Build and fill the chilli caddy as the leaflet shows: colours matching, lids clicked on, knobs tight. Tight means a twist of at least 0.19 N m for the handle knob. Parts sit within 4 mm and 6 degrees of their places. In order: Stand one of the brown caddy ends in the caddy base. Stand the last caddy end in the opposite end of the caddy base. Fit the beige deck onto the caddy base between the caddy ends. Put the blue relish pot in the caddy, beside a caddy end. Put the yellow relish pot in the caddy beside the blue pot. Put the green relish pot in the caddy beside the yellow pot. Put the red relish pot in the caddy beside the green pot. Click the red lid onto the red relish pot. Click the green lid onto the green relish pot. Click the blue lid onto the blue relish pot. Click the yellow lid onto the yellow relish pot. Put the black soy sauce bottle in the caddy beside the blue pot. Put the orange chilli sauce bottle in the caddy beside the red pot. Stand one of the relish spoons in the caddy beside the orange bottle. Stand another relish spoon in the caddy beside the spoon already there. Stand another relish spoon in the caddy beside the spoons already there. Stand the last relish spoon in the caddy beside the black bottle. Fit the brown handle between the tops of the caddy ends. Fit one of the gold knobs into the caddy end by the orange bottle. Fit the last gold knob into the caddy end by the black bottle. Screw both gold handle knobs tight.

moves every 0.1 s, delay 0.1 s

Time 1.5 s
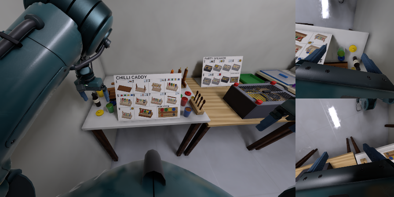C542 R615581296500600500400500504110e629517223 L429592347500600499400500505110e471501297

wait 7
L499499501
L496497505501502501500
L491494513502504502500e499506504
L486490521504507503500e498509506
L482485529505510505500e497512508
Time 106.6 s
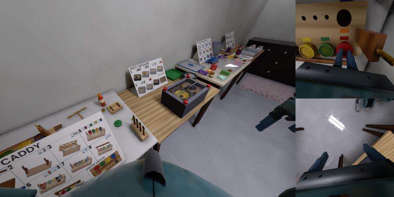C542 R615582296500600500400500504110e629519223 L316627281500600500415500448013e362540232

hold
hold
hold
L499501499
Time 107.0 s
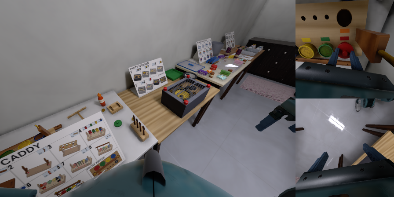C542 R615582296500600500400500504110e629519223 L316628281500600500415500448034e362540232

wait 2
L503489504
L508477510500500500510
L518469524
L528468537
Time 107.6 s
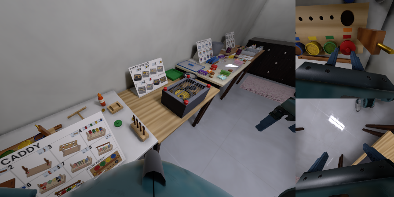C542 R615581296500600500400500504110e629519223 L320620286500600500415500448044e363540229

L535473547500499500500
L538479549
L540488549
L541495549500499500500
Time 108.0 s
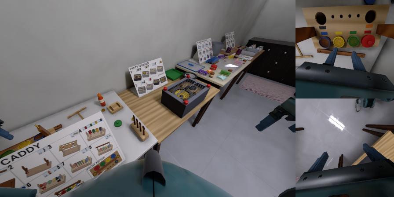C542 R615581296500600500400500504110e629519223 L335611306500600500415500447044e362539237

L544503549499498499500
L546508547500498499500e504499539
L548511543500498500500e506498538
L550512539500498500500e508499537
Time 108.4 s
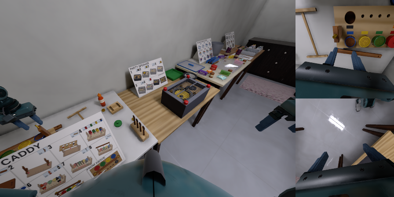C542 R615582296500600500400500504110e629519223 L355614325500600500417500444044e364539253

L552513537500498500500e511501537
L554514535501498500500e513502538
L556515530e515503537
L558515527500498499500e517503535
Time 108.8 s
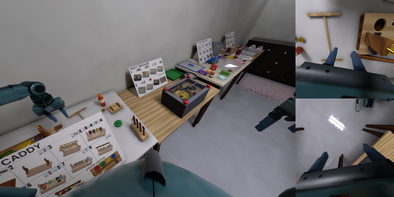C542 R615582296500600500400500504110e629519223 L375619338500600499418499442044e368539265

L559514523
L561514519500498500500
L562514513
L563514508501499500500e521505527
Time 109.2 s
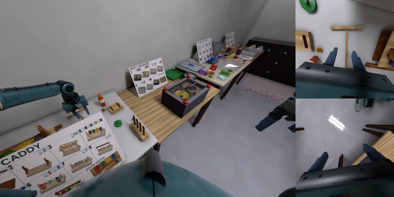C542 R615582296500600500400500504110e629519223 L401625347500600499420499440044e376541280

L563514503e523504527
L564514500e524505525
L564513498500499499500e526508524
L561512498e529509524
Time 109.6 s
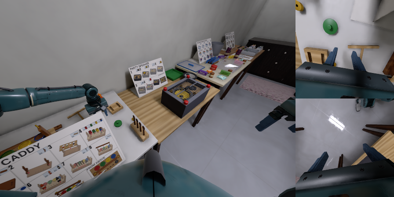C542 R615582296500600500400500504110e629519223 L431632347500600500421500439044e389545294

L550510498e526507520
L535507499
L517503499
L505501500
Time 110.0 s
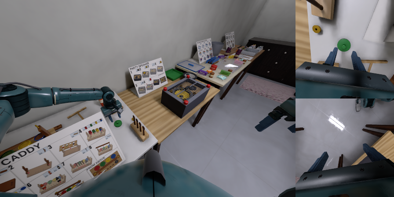C542 R615582296500600500400500504110e629519223 L446635347500600500421500439044e397547299

hold
hold
hold
L498513501500501500500
L497525502
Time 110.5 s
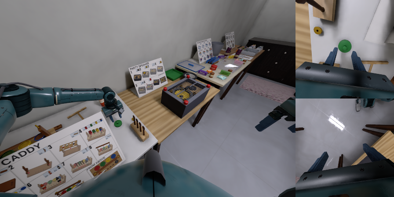C542 R615582296500600500400500504110e629519223 L446635347501600500421500439044e398548300

L498529501
L499523501
L500513500
L500504500
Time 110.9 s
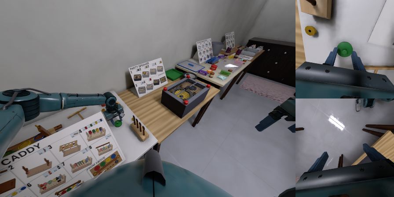C542 R615582296500600500400500504110e629519222 L446646347501600499420500439044e400554301

hold
L500500500500500500460
L500500500500500500460
L500500500500500500461
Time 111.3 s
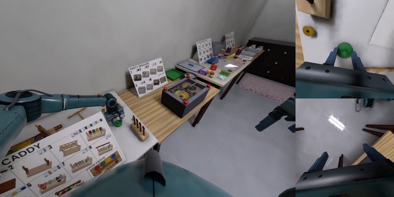C542 R615582296500600500400500504110e629519223 L446647347501600500420500439039e400554301

hold
hold
hold
hold
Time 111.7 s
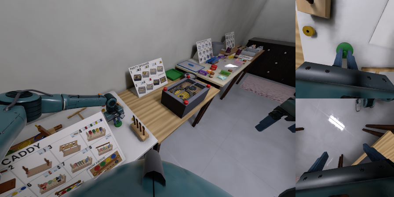C542 R615582296500600500400500504110e629519223 L446647347500600500420500439014e400554301

hold
L497487501
L493473501e490483497
L481459502e482474493
L469453503
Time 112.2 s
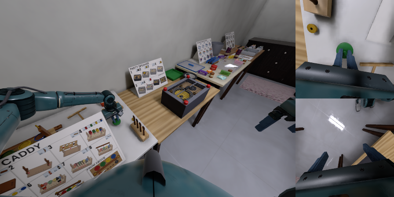C542 R615582296500600500400500504110e629519223 L442637348500600500420500440014e396547299

L458452501499499500500
L453456498499498500500
L450461491500497500500
L449464484500496500500
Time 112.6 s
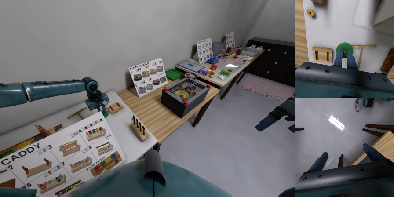C542 R615582296500600500400500504110e629519223 L426619348501600500422500438014e386540291

L449466478499496501500
L449468474499496501500
L449470473499496500500e476492456
L449471472500495500500
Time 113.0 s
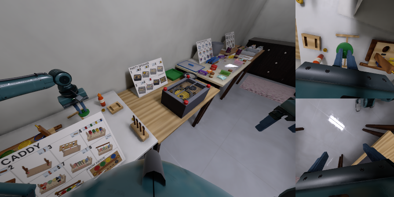C542 R615582296500600500400500504110e629519222 L404605338500600500425500434014e373536275

L450471471499496500500
L449473471499496500500
L448478470499496500500
L446485468500497501500
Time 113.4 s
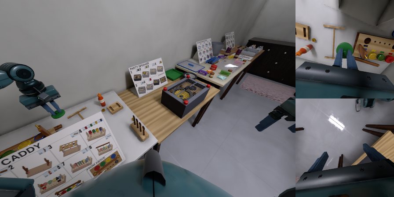C542 R615582296500600500400500504110e629519223 L379592325501600499430500428014e364536251

L445496467500498501500
L445506468
L447518468
L449526469e501508475
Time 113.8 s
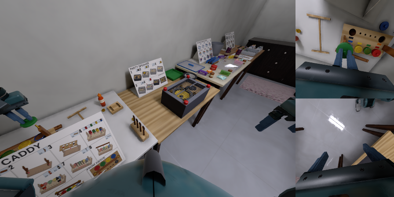C542 R615582296500600500400500504110e629519223 L356594311500600500431500427014e362540236

L453533470e501508480
L456537472e501506486
L457540473e501503491
L459539474
